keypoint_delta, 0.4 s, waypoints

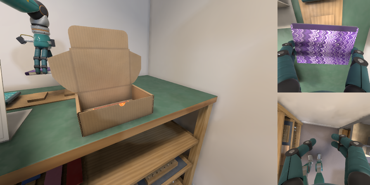R 384 93 59, 38 91 17, 64 -13 -76, 40, tips 0 -30 146, 12 28 146, -12 28 147. L -433 74 522, -7 100 -3, -37 0 93, 126, tips 0 81 142, 12 -80 143, -12 -80 143. Base. Head 46 20. Camera 1066, 0 35 94, 100 0 0

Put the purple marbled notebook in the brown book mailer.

R500500500497500504503499497t500500500i500500500m500500500 L549421526546498520488504504t500477507i500518506m500519507 B500500500
